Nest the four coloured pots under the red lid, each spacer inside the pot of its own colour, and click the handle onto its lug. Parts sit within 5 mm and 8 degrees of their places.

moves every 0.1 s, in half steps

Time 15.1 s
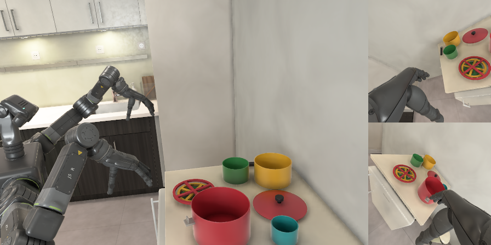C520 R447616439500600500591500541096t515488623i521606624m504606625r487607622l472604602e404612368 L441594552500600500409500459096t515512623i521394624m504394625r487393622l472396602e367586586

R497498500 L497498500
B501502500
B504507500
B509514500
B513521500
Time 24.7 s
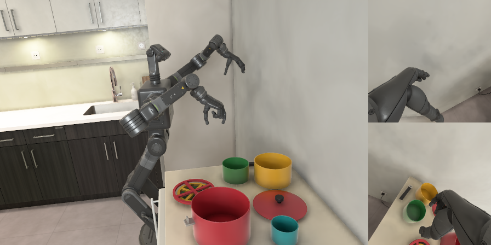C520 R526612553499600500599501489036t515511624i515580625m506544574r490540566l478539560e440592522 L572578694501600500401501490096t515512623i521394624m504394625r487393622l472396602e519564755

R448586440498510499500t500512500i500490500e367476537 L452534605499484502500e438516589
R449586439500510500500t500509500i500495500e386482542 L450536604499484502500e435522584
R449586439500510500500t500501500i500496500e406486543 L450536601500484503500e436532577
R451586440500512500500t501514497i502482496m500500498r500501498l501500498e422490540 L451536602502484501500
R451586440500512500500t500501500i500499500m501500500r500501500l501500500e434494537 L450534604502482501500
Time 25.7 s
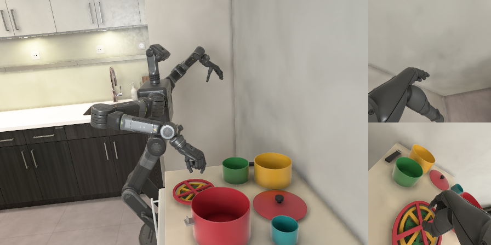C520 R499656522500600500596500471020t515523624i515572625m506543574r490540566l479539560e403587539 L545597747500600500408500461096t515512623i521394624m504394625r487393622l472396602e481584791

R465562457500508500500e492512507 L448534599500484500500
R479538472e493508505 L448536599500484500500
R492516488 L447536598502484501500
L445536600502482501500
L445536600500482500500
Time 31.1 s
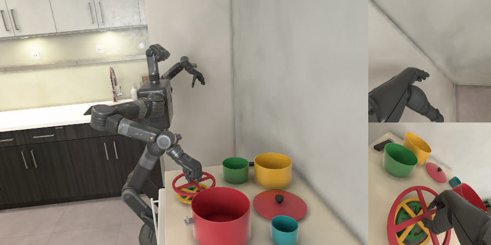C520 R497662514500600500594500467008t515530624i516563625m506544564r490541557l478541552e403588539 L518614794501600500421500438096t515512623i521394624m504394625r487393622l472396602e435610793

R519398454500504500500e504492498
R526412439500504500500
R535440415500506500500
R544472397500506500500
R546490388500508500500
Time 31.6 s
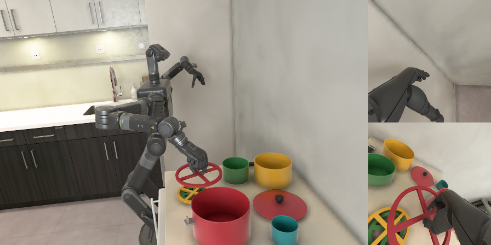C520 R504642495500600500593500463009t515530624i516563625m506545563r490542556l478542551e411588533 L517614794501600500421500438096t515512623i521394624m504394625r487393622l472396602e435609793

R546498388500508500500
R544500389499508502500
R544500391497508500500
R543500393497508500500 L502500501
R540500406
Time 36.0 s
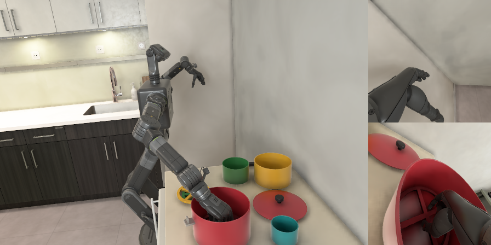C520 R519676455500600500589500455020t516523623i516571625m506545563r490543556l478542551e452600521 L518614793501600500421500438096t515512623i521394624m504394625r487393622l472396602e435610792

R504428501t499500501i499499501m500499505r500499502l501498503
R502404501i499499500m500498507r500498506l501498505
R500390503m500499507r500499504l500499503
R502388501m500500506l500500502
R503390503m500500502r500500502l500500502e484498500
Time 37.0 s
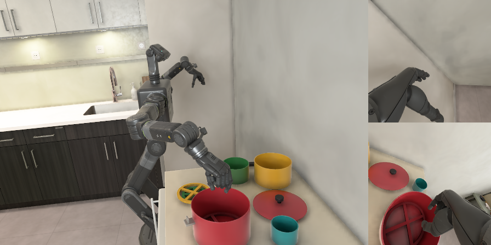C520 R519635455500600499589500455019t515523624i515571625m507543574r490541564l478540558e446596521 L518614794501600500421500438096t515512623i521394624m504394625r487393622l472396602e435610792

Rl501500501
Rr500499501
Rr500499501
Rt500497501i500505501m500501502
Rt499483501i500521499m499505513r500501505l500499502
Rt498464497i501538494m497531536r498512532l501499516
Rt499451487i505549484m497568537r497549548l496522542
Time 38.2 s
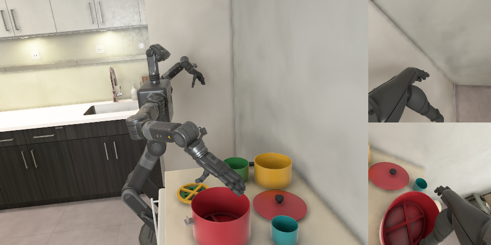C520 R519635455500600500589500455096t515465607i521629607m504630609r487626607l468623586e446596521 L518614794501600500421500438096t515512623i521394624m504394625r487393622l472396602e435610792

R511500512t500506506i500493507m500494506r500498504l504492508
R524502527502502501500t500512510i500489510m500488510r500490509l503491509
R544506551t500512509i500489509m500487510r500488509l502490510
R562508573502504504500t500509506i500487509m500487509r500488508l501490508
R575512589502504504500i500486508m500487507r500488507l500490508
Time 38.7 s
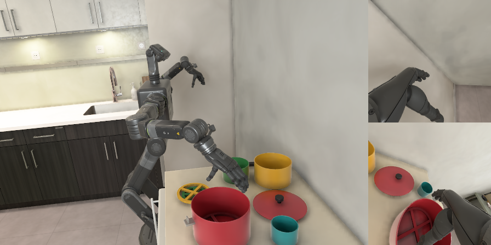C520 R527637464498600501588502453096t515477617i521616618m504616620r488616616l472612597e445596521 L517614793501600500421500438096t515512623i521394624m504394625r487393622l472396602e435610792

R580512592502504504500t500503501i500491505m500492504r500490505l500496503
R580512592502504504500t500503501i500493503m500494503r500496503l500496502
R578512594503506505500t500505502m500497501r500498501
R577514593503506505500t500506503i501500500m500501500
R576514590503504505500t500504501i500496502m500497501
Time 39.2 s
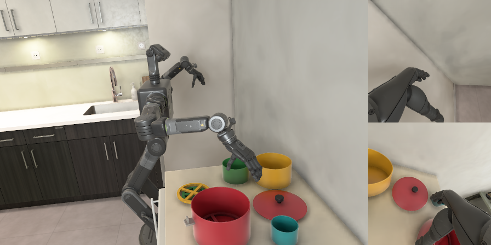C520 R548641490494600503586507449096t515485621i521606624m504607625r488606621l472604602e454597521 L518614794501600500421500438096t515512623i521394624m504394625r487393622l472396602e435610792

R578512591503504503500t500501501i500499501m500499501l500501500
R580512592503504503500t500503502i500501500m499500500
R578514591502504504500t500509503i500497501m500498500
R580514592503504505500t501501501i500501500m500500499l500499501e580510516
R578514591503506505500t500502500i500498500m500499500e581506521
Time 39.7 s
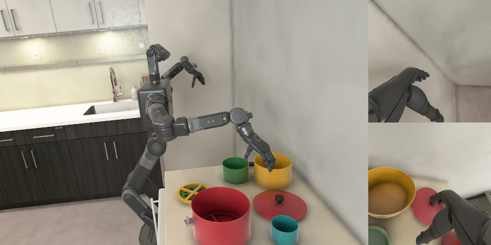C520 R568644514491599506583511446096t515489623i521604625m504605625r488606621l472604602e472601523 L518614794501600500421500438096t515512623i521394624m504394625r487393622l472396602e434610792

R578512591502506504500t500498499i500502499m500501500
R577514593502504504500
R575514589503504503500
R565514578503504503500
R552512563503504503500
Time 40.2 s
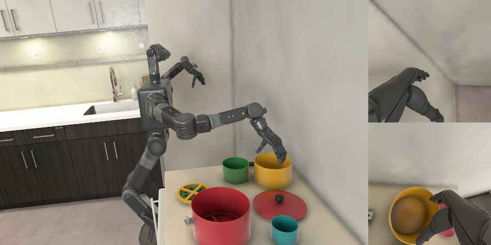C520 R586648536488599509581515443096t515489623i521601626m504606625r488606621l472604603e493604531 L518614794500600500421500438096t515512623i521394624m504394625r487393622l472396602e434610792

R534508540i500504499
R516502518
hold
L498498499500498500500
hold
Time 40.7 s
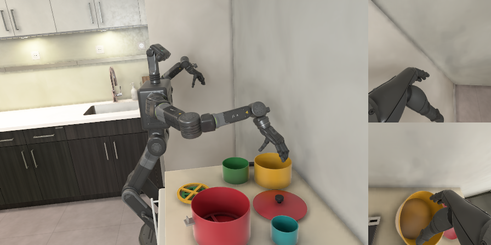C520 R589649539487599509580516442096t515489623i521604625m504606625r488606621l472604603e498605535 L518614794500600500422500438096t515512623i521394624m504394625r487393622l472396602e434610792

hold
L501498498
hold
R498500499
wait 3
R500520500
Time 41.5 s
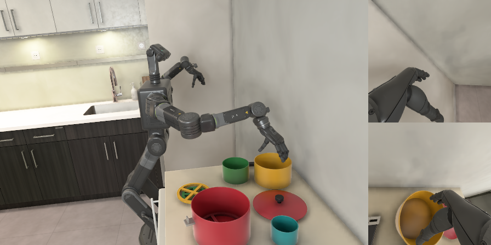C520 R589649539487599509580516442096t515489623i521604625m504606625r488606621l472604603e498605534 L518614794500600500422500437096t515512623i521394624m504394625r487393622l472396602e435609792

R502540501
R502562501
R502570501e499518502
R500566500
R501550498
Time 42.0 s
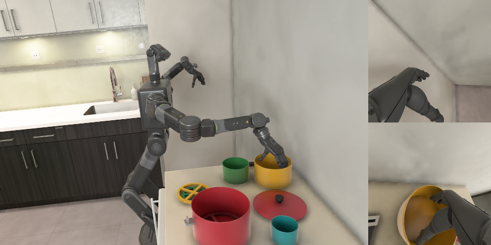C520 R590663540487599509580516442096t515489623i521604625m504606625r488606621l472604603e498609535 L518614794500600500422500437096t515512623i521394624m504394625r487393622l472396602e435610792

R498536499
R500524500
R500512500
hold
hold
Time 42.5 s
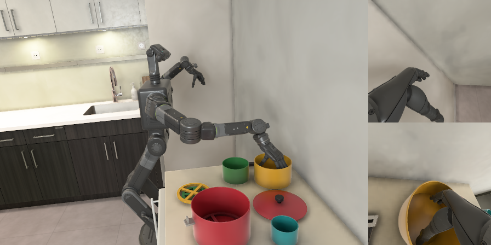C520 R589669540487599509580516442096t515489623i521604625m504606625r488606621l472604603e498611535 L518614794500600500422500437096t515512623i521394624m504394625r487393622l472396602e435610792

hold
Rt500496499i500504498m500504499r500503499l500503498
R500496500t500490495i500512493m500509495r500509495l500509494
R501494498t500485493i500515492m500512493r500514491l500513490
R501494498t501483490i500517488m500513490r500515489l499515487
R500496500t502483488m500512491
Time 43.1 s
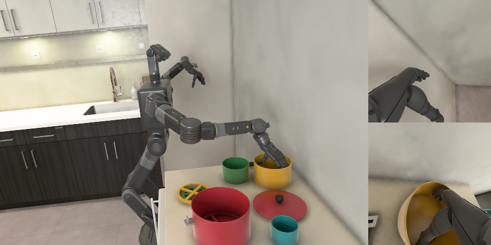C520 R590668540487599510580516442096t514482620i521619617m504616619r488617614l473613596e498611535 L518614794500600500422500437096t515512623i521394624m504394625r487393622l472396602e435610792

Rt505480486r500509494l498509491
Rt502476484m500512493r500509494l498509491
R500494500t502473481i500502499m500512493r500509495l497508491
Rt502470478i500502499m500512492r500510494l497509490
R498496499497500500500t504467476m501512492
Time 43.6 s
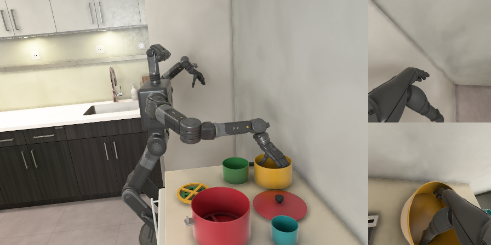C520 R589668540487599510580516442096t506486619i521624612m503621615r488623610l472618592e498611535 L518614794500600500422500437096t515512623i521394624m504394625r487393622l472396602e435610792

Rt505466475m501513492r500509494l497508490
Rt510464475i501501499m501513492l498507492
Rt507464474m501514491l497507491
R500494500t505464474i501501499m501514491r500508494
R500486500t506464474m502515490l497508490
R500474500t509463474i500501499m502515490l497509489
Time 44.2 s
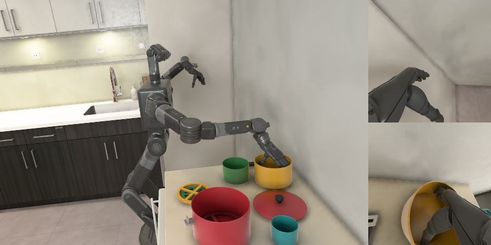C520 R589667539487599509580516442096t506487619i521625611m503622614r487625609l472619590e498611535 L518614794500600500422500437096t515512623i521394624m504394625r487393622l472396602e435610792

R498456499t508463474m502516489r500508494
R495440496t506463474
R493422489t507462473i500499500m503516489l496509489
R485410480t506462473i500499501
R468408464t509462473m503516490l496509488
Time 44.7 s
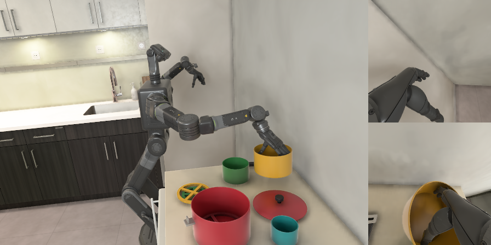C520 R587650537487599509580516442096t502489621i521625611m503624613r487627608l471621588e496606533 L518614794500600500422500437096t515512623i521394624m504394625r487393622l472396602e435610792

R451420445t508462473e454464471
R438438427t507462472m504516490
R432454419t510475486i500499501m502506497r500501499l498504496
R427462413t512483493i500497502m501501500r500499501l499502498
R427468415t512488496i500495502m501499500l499501499
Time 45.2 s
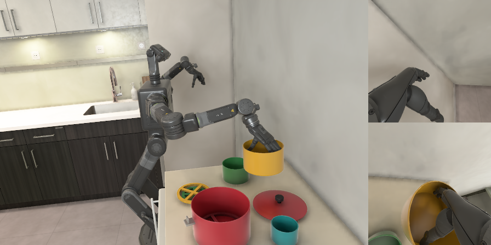C520 R570638517487599509580516442096t508488620i521623612m503622614r488625609l471619591e481600526 L518614793500600500422500437096t515512623i521394624m504394625r487393622l472396602e435610793

R428470417m501500500
R428470417t505487495i500499501
R430472415t504486493i500502499m500502499
R428478414t503486493m500503499l499503497
R427492413t501490495i500503499m500502500r500499500l501500500
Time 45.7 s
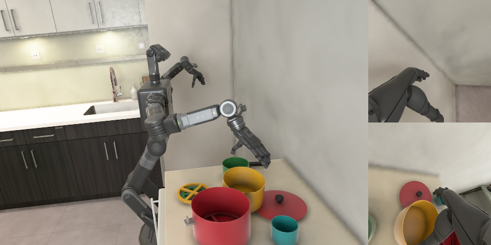C520 R551631495487599509580516442096t515477616i521622613m504624613r488626609l470621588e465598522 L518614794501600500422500437096t515512623i521394624m504394625r487393622l472396602e435610793

R425498411t500491495i500503498m500502499r500500499l501500500
R428500414r500500499
R428498414i500501499r500501500
R429498412
R428498414
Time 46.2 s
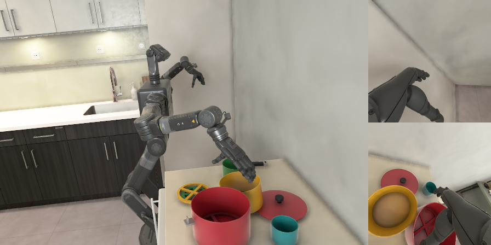C520 R534631475487599509580516442096t515468611i521625611m504625612r488626608l471621588e455597521 L517614793501600500422500437096t515512623i521394624m504394625r487393622l472396602e435610793

R435500422
R444502432
R461502450
R475500467
R488498486
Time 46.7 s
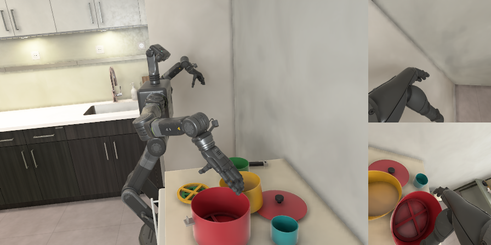C520 R520632459487599509580516442096t515468611i521625611m504625612r488626609l471621588e454597521 L518614793500600500422500437096t515512623i521394624m504394625r487393622l472396602e435610793

hold
hold
hold
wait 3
R505498504
hold
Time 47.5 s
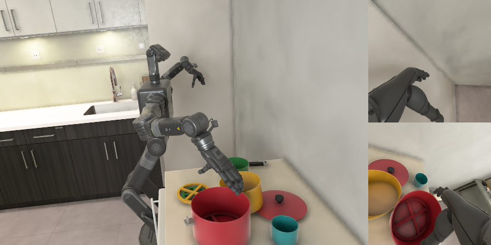C520 R520632459487599509580516442096t515468611i521625611m504625612r488626609l471621588e454597521 L518614793500600500422500437096t515512623i521394624m504394625r487393622l472396602e435610793

hold
hold
R513502516498500499500t500506504i500495504m500495504r500494505l501495505
R524506534t500511507i500489508m500490508r500488509l501490510
R539512560498500496500t500512508i500488509m500489509r500487509l501489510
R551516580499500494500i500488508m500488508r500486508l500489509
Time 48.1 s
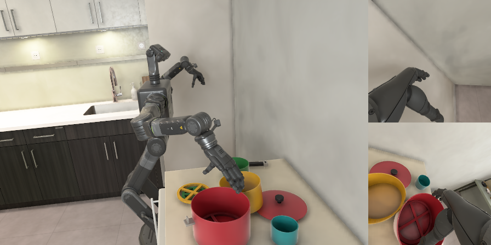C520 R524633465488599508580514442096t515477617i521616618m504617619r488616617l472613596e450596521 L518614793500600500422500437096t515512623i521394624m504394625r487393622l472396602e435610793

R558520593498500493500i500489506m500488506r500494503l500494504
R560522595498500493500t500503501i500494503m500494503r500495503l500495503
R561522596498500493500t500504502i500495502m500495502r500497502l500497502
R560522592499500494500t500506503i500499501m500501500
R553526581499500494500t500507501i500494502m500495501
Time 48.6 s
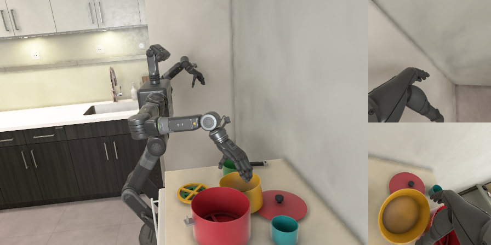C520 R539639488494600506581508442096t515484621i521606624m504607625r488607622l472603603e448596521 L518614794500600500422500437096t515512623i521394624m504394625r487393622l472396602e435610793

R543532565499500494500t500501500i500500501m500499500r500499500
R527534540t500504501i500499500
R512530517t500517505i500493502m500496501
R503518503t500498500i500501500m500501500
Rt500498500i500501500m500501500
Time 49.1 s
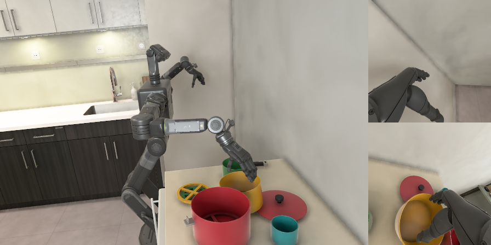C520 R545646498497600505581506442090t515496625i521600626m504603626r488606622l472604603e449597521 L518614794500600500422500438096t515512623i521394624m504394625r487393622l472396602e435610793

Ri500505499
Rt500498500
hold
R502500501
R502510501500500503500
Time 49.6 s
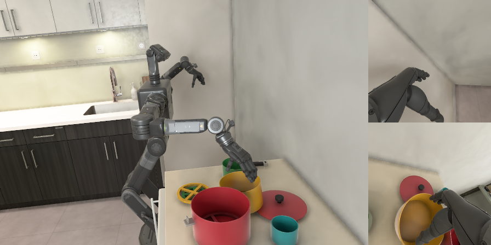C520 R545647498497600505581506442096t515488623i521603625m504605625r488606622l472604603e449597521 L518614794500600500422500437096t515512623i521394624m504394625r487393622l472396602e435610793

R500530500499498504500
R500550500499498504500
R501566498500500503500
R502568501
R502560501
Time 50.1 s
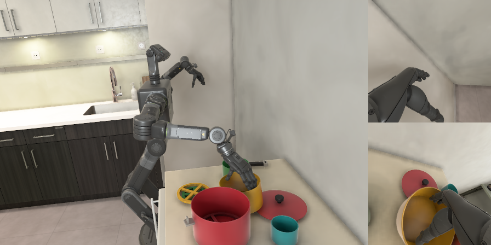C520 R545658497494600505581508442096t515489623i521603625m504605625r488606622l472604603e451597521 L518614794500600500422500437096t515512623i521394624m504394625r487393622l472396602e435610793

R502546501
R503532500
R503518500
hold
R502500501
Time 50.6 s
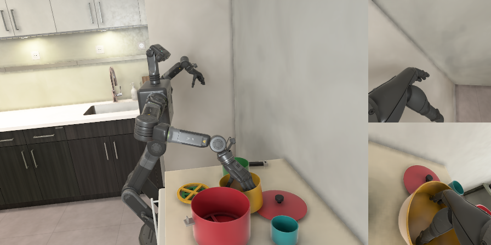C520 R545667497494600506581508442096t515489623i521603625m504605625r488606622l472604603e452598521 L517614794500600500422500438096t515512623i521394624m504394625r487393622l472396602e435610793

hold
hold
Rt500498500i500504499m500502500r500502499l500502499
R502498501t500493496i500511495m500508497r500507496l501504497
R500498503t500487494i500512494m500513493r500508495l501510493
R500496503t503483490i500515491m500513491r500516489l500513489
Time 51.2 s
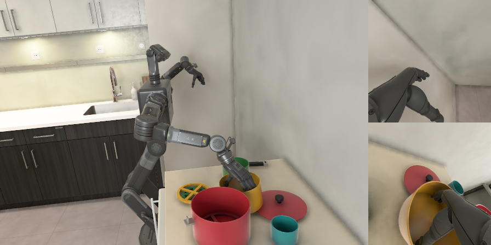C520 R545667498494600505581508442096t515481620i521614620m504615621r488613618l473609599e452598521 L518614794500600500422500437096t515512623i521394624m504394625r487393622l472396602e435610793

R497496503t501484490i500513490m500513490
Rt501484489m500509493r500511493
Rt496481486m500512492r500506496l498506495
Rt500477483m500514491r499506496l498506495
Rt501475481m499515490r499506496l498506494
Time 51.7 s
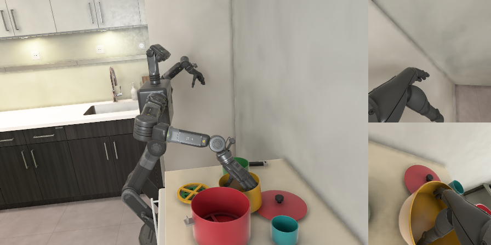C520 R544667498494600506581508442096t511484619i521624612m504617617r488623610l472616593e452598521 L518614793500600500422500437096t515512623i521394624m504394625r487393622l472396602e435610793

Rt504472479i500501499m499516490
Rt505469477i500501499m499517489r498505496l498507492
Rt506466474m499518488r498505496l498507492
R502490501t507463472m499519488r498506496l497509490
R503484503500500503500t509461470i500501500m499519487
R506474505502500504500t510461470m499520487l497509490
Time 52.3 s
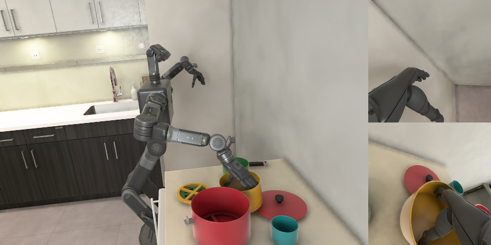C520 R544665498493600506581509442096t510487620i521625611m504620615r488626608l471619591e452598521 L518614793500600500422500437096t515512623i521394624m504394625r487393622l472396602e435610793

R507464508504500508500t512461470m500520486r498505497
R508462509504500508500t514461470i500499500m500521485l497509490
R508466509504500508500t515461470m500521485l497509489
R506478505t516461471m500521485
R505486504t515461471m500521485r498503498l497510488
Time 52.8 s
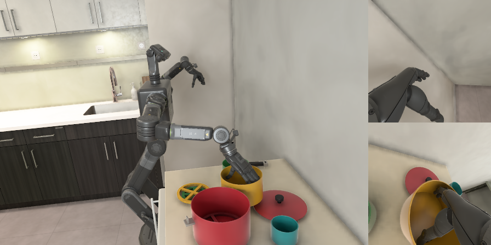C520 R545659500487599509580516442096t514488621i521625611m504622614r488627608l471619591e454599521 L518614793500600500422500437096t515512623i521394624m504394625r487393622l472396602e435610793

Rt505474484m500509495r499500500l498505494
Rt501482491i500498501m500503499r500499500l499504496
Rt500488494i500496502m500501500l499503497
R502494501m500501499
R503484503t501490495i500497502
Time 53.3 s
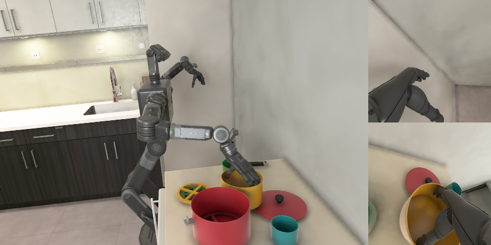C520 R545658500487599509580516442096t514486620i521621613m503620614r488626608l471619590e454599521 L518614793500600500422500437096t515512623i521394624m504394625r487393622l472396602e435610793

R503474505t501489495i500500501m500502499
R507456508t501487495i500502500m501504499
R508440509t500488494i500503499r500499501l500501500
R508422506t500491495i500504498m500504499r500500501l500501500
R505426504t500494496
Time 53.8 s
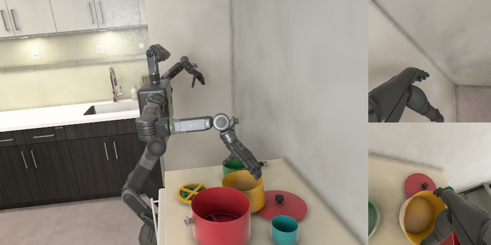C520 R546644501488599509580515442096t515470612i521624612m504625613r488626609l471621588e455598521 L518614794500600500422500437096t515512623i521394624m504394625r487393622l472396602e435610793

R502456501
hold
hold
R501504498498500499500t500501501i500497502m500498501r500498501
R500508497497500495500t500507505i500491506m500492506r500492506l501496505
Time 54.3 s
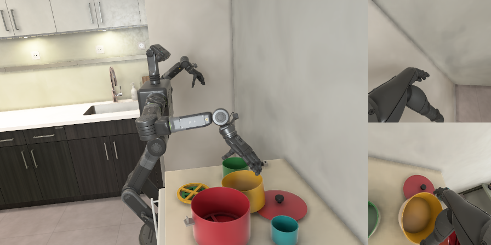C520 R546641501488599508580514442096t515469612i521624612m504625613r488625610l470622587e455598521 L518614794500600500422500437096t515512623i521394624m504394625r487393622l472396602e435610793

R499512494496500492500t500513508i500486509m500487509r500487509l501491509
R499516494496500492500t500511507i500487509m500487509r500488508l501491509
R500520497495500493500i500489507m500487507r500487507l501489509
R501524496495500493500t500503501i500495503m500494503r500495503l501490507
R503530497t500502501i500495502m500495502r500496503l500496503
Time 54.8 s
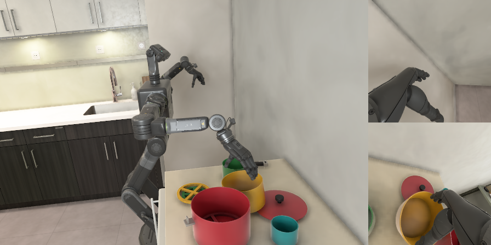C520 R546645500494600505581507442096t515481620i521608623m504608624r488609620l472608600e451597521 L517614794501600500422500437096t515512623i521394624m504394625r487393622l472396602e435610793

R504538498498500499500t500505502i500497501r500497501l500496503
R505548497m500499500
R508560496t500513503i500490503m500494501
R508566496t500502501i500499500m500499500
R507566498t500509503i500496502m500497501
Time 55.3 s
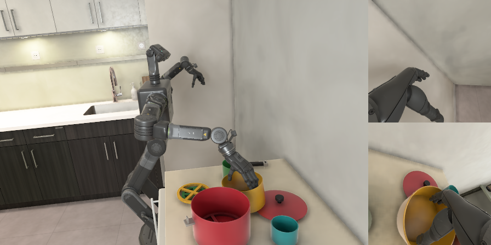C520 R547660499495600504581506442096t515490623i521601625m504604625r488606621l472604603e452598521 L518614794500600500422500437096t515512623i521394624m504394625r487393622l472396602e435610793

R505554497t500497500i500505499m500502500
R506542499
R506526499
R503516500
hold
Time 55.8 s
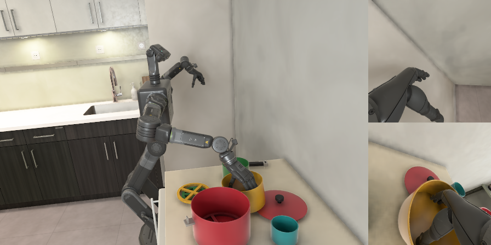C520 R548668498495600504581506442096t515489623i521605624m504605625r488606621l472604603e455599521 L518614794500600500422500438096t515512623i521394624m504394625r487393622l472396602e435610793

R503502500
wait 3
Rt500497499i500503499m500503499r500503499l500503498
Rt500491496i500509495m500509496r500509496l500506496
Rt500487494i500514492m500513493r500510495l500511492
Rt500484491i500516490m500513491r500517489l499513489
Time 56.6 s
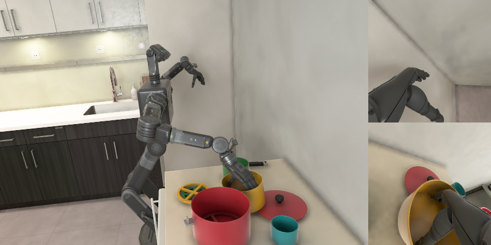C520 R548669498495600504581506442096t515481619i521613621m504615621r488615617l472612597e455599521 L518614794500600500422500437096t515512623i521394624m504394625r487393622l472396602e435610793

Rt505481485i500519485m500517487r500517487l498514486
Rt501480482m500516487l498512488
Rt499476479i500504494m499517487r499509492l497511488
Rt501470476i500503496m500516488r499508494l497510488
Rt505466473i501503497m500517487r499508494l497509489
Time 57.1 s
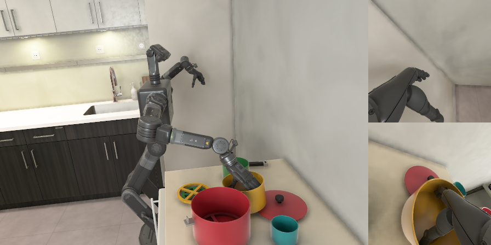C520 R548670498495600504581507442096t507488619i520627609m504621613r488627607l471620590e455600521 L518614793500600500422500437096t515512623i521394624m504394625r487393622l472396602e435610793

Rt507463470m500518487r499508494l497509489
Rt508459466m500519486r499508494l497509488
Rt513455462i501503498m500520486r499508494l496510486
R500494503t515455461m501521485l496510486
Rt517454460i502503498m501521484r499507494l497509487
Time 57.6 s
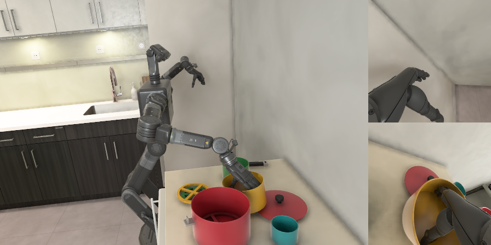C520 R548669498495600504581507442096t506490619i520629608m503623612r488630605l471621588e455599521 L518614793500600500422500437096t515512623i521394624m504394625r487393622l472396602e435610793

R497494503t519454460i502503498m501522483r499507494l496510485
R496494505t521454460i502504498m501523482l496510486
R495494506t521454459m501524481r499508493l496510486
R495492506t521453458i502503498m502524480l496510486
R496492505t518452458m502525480l496510485
